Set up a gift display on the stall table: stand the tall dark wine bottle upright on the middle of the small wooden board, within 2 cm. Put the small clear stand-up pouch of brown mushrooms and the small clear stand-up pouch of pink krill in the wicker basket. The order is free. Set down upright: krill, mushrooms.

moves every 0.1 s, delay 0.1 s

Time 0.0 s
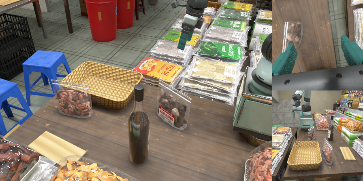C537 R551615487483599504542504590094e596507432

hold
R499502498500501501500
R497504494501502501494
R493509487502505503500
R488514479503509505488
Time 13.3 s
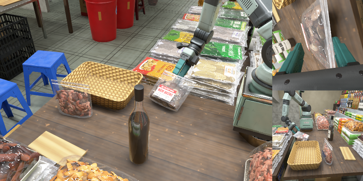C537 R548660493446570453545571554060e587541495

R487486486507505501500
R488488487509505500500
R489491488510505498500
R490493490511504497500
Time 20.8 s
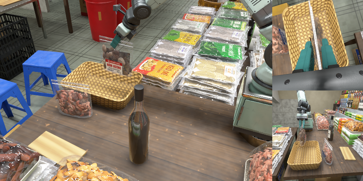C537 R473624504449582526546500589021e570533472

R477533516500497501500
R483538512500497500500
R487538508
R491536505
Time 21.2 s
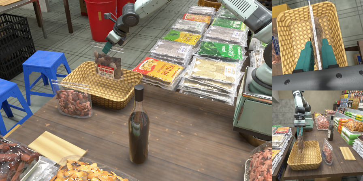C537 R463637512448582524542501591021e563549481

R494531502500499501500
R497522501
R498513500
R499507499
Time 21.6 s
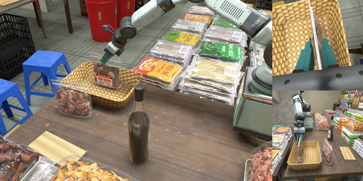C537 R460651514447582523541501591021e558559483

R500503500
R501500500500500499500
hold
hold
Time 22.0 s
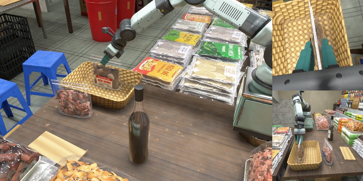C537 R460653514447582523541500591021e557561483

R500501500500500500521
hold
hold
hold
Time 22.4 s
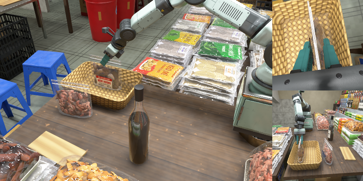C537 R460653514448582523541500591033e557561483

hold
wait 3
R501495499
R501487498
R500477495
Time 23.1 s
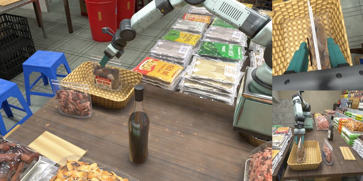C537 R460652514448582523541500591042e557560483

R498470489501499501506
R492469479502498503500
R485472468502497504511
R479481460502497505500
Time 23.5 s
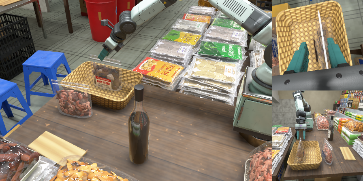C537 R458641509445580524539500592042e559552479

R474487454502496507506
R473493452503496507500
R472496451503496507506
R472498451502496507500
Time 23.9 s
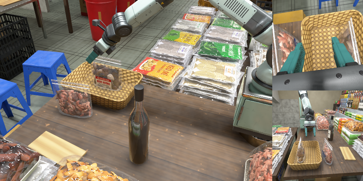C537 R448634490437574523534500594059e553548464

R473500452502496507504
R476501457502496507500
R479501462502496506500
R485500474502498504500
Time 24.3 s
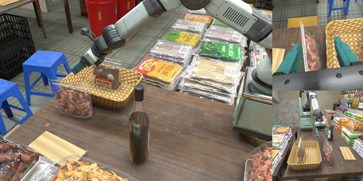C537 R436634469428566521528500596069e545550443

R491500484501499503500
R496500493
hold
hold
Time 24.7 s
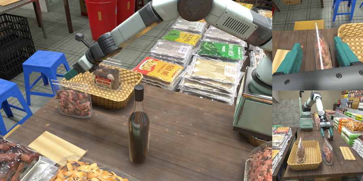C537 R432634461425563520526500597069e543553434

hold
R498506500500500500497
R496512501500500500484
R494521502
R492527502500500500485
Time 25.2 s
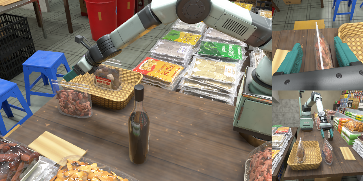C537 R431637462425563520526500597060e542556433

R492530502
R492525502
R495516501
R498509501
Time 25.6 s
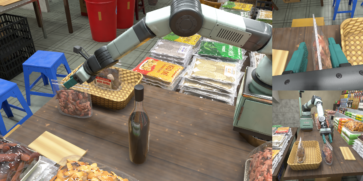C537 R427648462425563520526500597045e537566433

R499503500
hold
hold
R500500500
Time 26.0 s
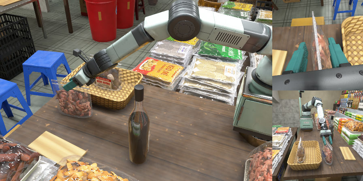C537 R427651463425563520526500597045e537569433

R500500500500500500460
R500500500500500500460
R500500500500500500460
R500500500500500500469
hold
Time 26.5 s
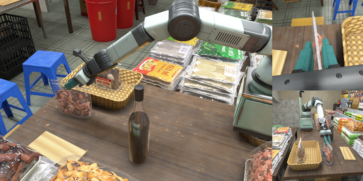C537 R427651462425563520526500597021e537569433

hold
hold
hold
R500494500
R500486500
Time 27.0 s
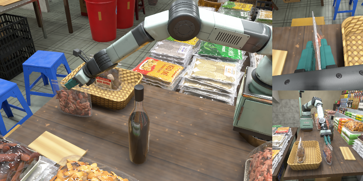C537 R427651462425563520526500597016e537569433

R499472500
R499465500
R500468501
R500479500
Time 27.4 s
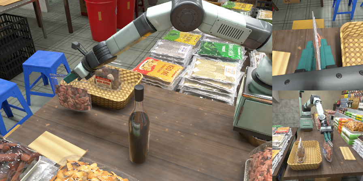C537 R427641463425563520526500597016e539562438

R499490499
R499496500
hold
hold
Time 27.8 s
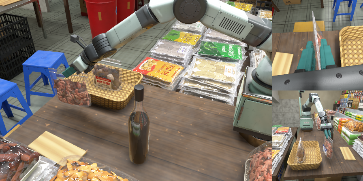C537 R427636463425563520526500597016e541558440

R501494501
R502489502
R504481505
R507476509500501500500
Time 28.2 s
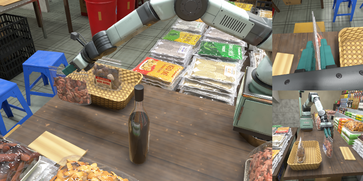C537 R427633463425563520526500597016e542557441

R512471517500503500500
R517472523500503500500
R523478531500504501500
R527488536500505501500
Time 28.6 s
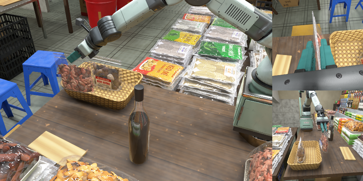C537 R434621471426563523530500596016e548547446

R527500537500506500500
R525511534500505500500
R521523527500504500500
R517531521501504499500e487515482
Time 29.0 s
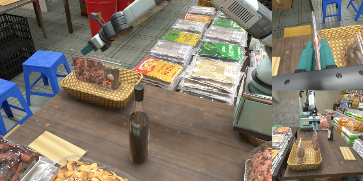C537 R445623486427563528536501593016e551541445

R511535513
R508539510501502500500
R504535505
R503530503
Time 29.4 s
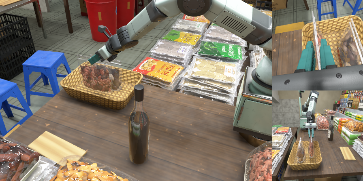C537 R449640492428563531540500592016e544550438

R502523502
R501515501
R501508500
R501504500
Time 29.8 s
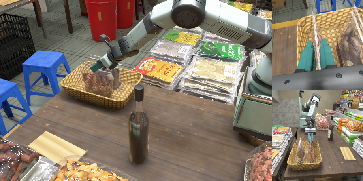C537 R450649493429563531540500592016e540559435

R500501500
hold
hold
R500501500500500500526
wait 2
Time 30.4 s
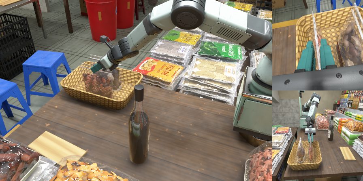C537 R450649493429563531540500592020e540560434

hold
hold
hold
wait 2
R502494499
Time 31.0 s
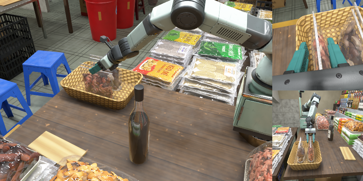C537 R450650493429563531540500592042e540560434

R505486496
R511475490500499500500
R518468484500498499505
R524467476500496499500
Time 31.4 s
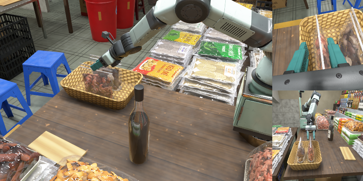C537 R454642490428563530539500592042e542554432

R528470468500493500509
R531474462500492500500
R532479460499492500504
R533479457499491500500
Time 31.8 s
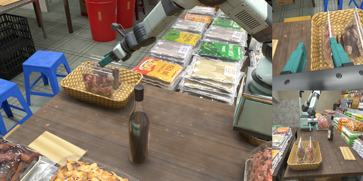C537 R466629475426563523530500596055e553538424

R532481459500491499504
R532481457500491499500
R533480457500491499504e538471491
R533480457500491500500e540472494
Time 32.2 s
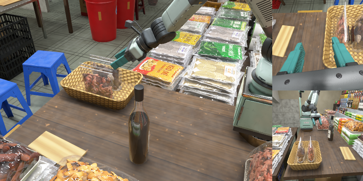C537 R480620457423563513517500599063e567525415

R532481458500491500504
R531481456500491499500
R530481456500491499505
R529482455500490500500
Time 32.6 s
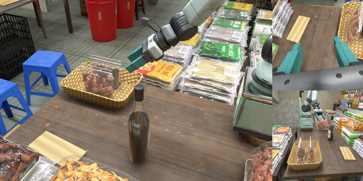C537 R494611438422563503503500600072e585513413

R527483454500490500505
R524485450500490499500
R519487449500490499504e530492501
R515489449500490500500e523496493
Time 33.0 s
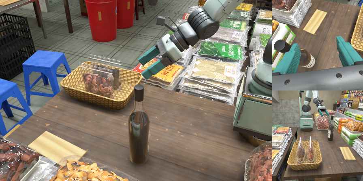C537 R505604417423563491488500599081e602506415

R510492454500491500500e516499489
R505495466499493500500e509501489
R502497480500496500500e504501491
R500499490500498500500e502501495
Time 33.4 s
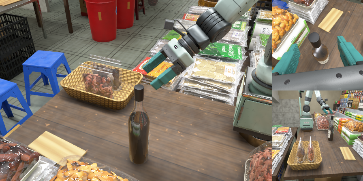C537 R509601400425563482477500597081e610505411

Re500500498
R500500500
hold
R500501500500500500497
R496505499
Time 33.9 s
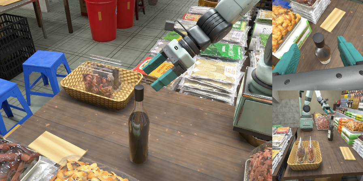C537 R509601398425563481476500597081e610506410

R491512498500500500486
R483522496
R477531495500500500492
R475533495
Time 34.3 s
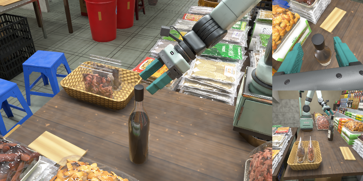C537 R505606397425563481476500597066e604509402

R478529495
R486520497
R493511498
R497503499
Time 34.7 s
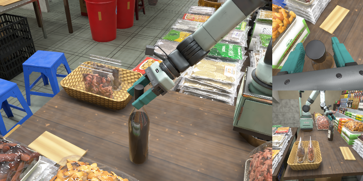C537 R496619395425563481476500597058e590519390

R499500500500500500497
R500500500500500500497
hold
hold
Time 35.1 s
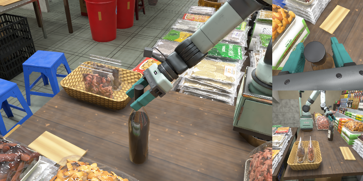C537 R495620395425563481476500597055e589520389

hold
R500500500500500500460
R500500500500500500460
R500500500500500500460
hold
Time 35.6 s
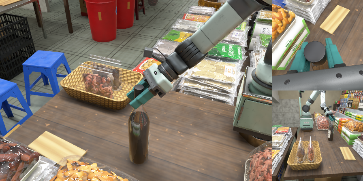C537 R495620395425563481476500597034e589520389

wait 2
R500495500
R500489500
R499479500
R499473500
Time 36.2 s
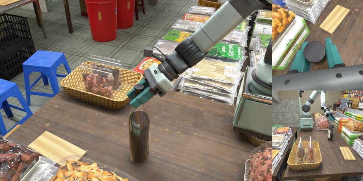C537 R495619395425564482476500597034e590519390

R501474500
R501481500
R500490500
hold
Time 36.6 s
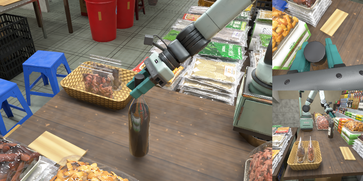C537 R495610395425564482476500597033e596514397

hold
R501497500
hold
R497497501
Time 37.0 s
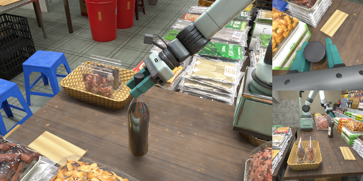C537 R495609395425563481476500597033e596514397

R493498502
R486497502
R479497502500501500500
R470496503
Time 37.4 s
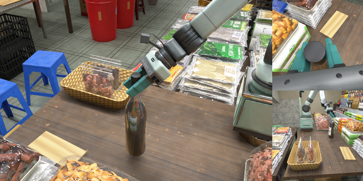C537 R492609396425564481476500597033e593514398

R463496504500501501500
R454495505500502501500
R450496506500502500500
R447496506500502500500
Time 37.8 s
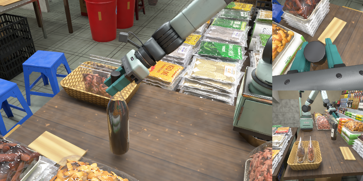C537 R475609397424563483478500598033e582519399

R447495506500502500500
R453495505499502501500e467518525
R459494506e474521505
R461496504499501500500
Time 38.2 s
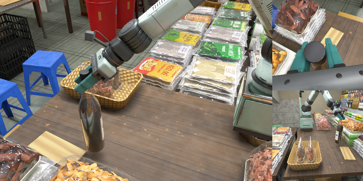C537 R452608400424563486481500598033e566527410

R456497505500502500500
R451498505501502501500
R454499505501502502500
R459502504501502502500
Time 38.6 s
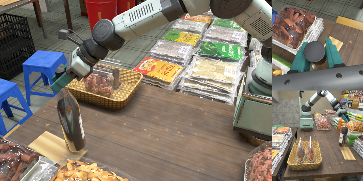C537 R433609403424564486483501599033e554543403

R468504503
R476507502
R485506501500501501500
R491507500500501500500
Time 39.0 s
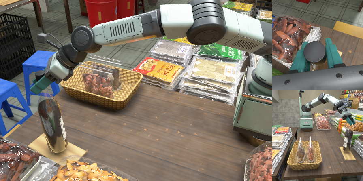C537 R419613404423563488485500599033e544560404

R496505501
R499503501
R501500500
hold
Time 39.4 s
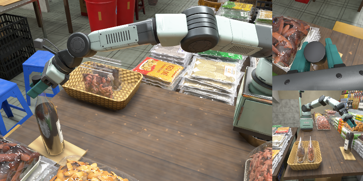C537 R416616404423563489486500599033e541566405

R501499499
hold
hold
hold
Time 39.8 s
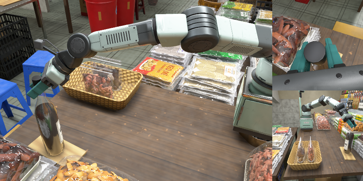C537 R416617404423563489486500599033e541565405

R500501500500500500528
hold
hold
hold
hold
